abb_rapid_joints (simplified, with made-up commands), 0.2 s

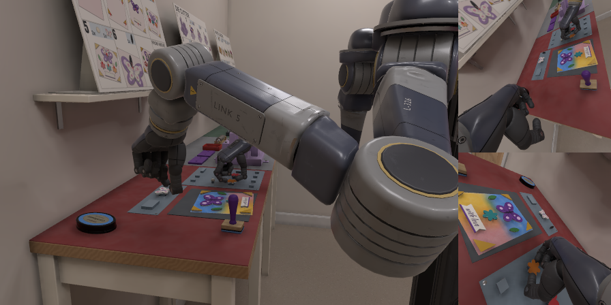R joints 77 26 -75 111 41 -81 -19, 441 -216 827, 0 0 -100, 86 51 0, 15, tips 17 24 107, 18 65 108, 7 43 74, -10 40 66, -21 39 60. L joints 68 68 -72 103 85 -76 -22, 467 234 948, 0 0 -100, -65 76 0, 12, tips 18 -28 107, 17 -67 108, 6 -43 74, -10 -40 66, -22 -39 59. Torso joints 540. Base. Camera 255 761 1144, 19 -96 -22, -98 -20 1
T_ROB_R: MoveAbsJ [76.7,26.1,-74.6,111.2,40.7,-80.6,-19.5], v10, fine, tool0;
T_ROB_R: g_MoveTo 15.3;
T_ROB_R: Set_thumb [17.0,23.6,106.7];
T_ROB_R: Set_index [17.5,64.7,108.3];
T_ROB_R: Set_middle [6.6,43.1,74.2];
T_ROB_R: Set_ring [-10.2,40.2,65.8];
T_ROB_R: Set_little [-21.1,39.1,59.6];
T_ROB_L: MoveAbsJ [68.3,68.1,-72.2,102.5,84.8,-76.4,-21.5], v10, fine, tool0;
T_ROB_L: g_MoveTo 12.3;
T_ROB_L: Set_thumb [17.6,-27.7,106.6];
T_ROB_L: Set_index [17.2,-66.9,107.7];
T_ROB_L: Set_middle [6.5,-43.3,74.4];
T_ROB_L: Set_ring [-9.8,-40.1,65.8];
T_ROB_L: Set_little [-21.7,-38.7,59.2];
Set_torso [540.0];
Set_base [0.0,0.0,0.0];

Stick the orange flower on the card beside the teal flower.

T_ROB_R: MoveAbsJ [76.9,26.0,-74.6,111.2,40.7,-80.6,-19.6], v10, fine, tool0;
T_ROB_R: g_MoveTo 0.0;
T_ROB_R: Set_thumb [17.1,27.7,105.9];
T_ROB_R: Set_index [18.5,62.1,106.5];
T_ROB_R: Set_middle [6.6,43.1,71.2];
T_ROB_R: Set_ring [-10.2,40.2,62.8];
T_ROB_R: Set_little [-21.1,39.1,57.6];
T_ROB_L: g_MoveTo 12.4;
T_ROB_L: Set_thumb [17.6,-27.8,106.5];
T_ROB_L: Set_index [17.1,-66.9,107.6];
T_ROB_L: Set_middle [6.5,-43.3,74.5];
T_ROB_L: Set_ring [-9.9,-40.1,65.7];
T_ROB_L: Set_little [-21.5,-38.6,59.2];
Set_base [0.1,0.0,0.0];
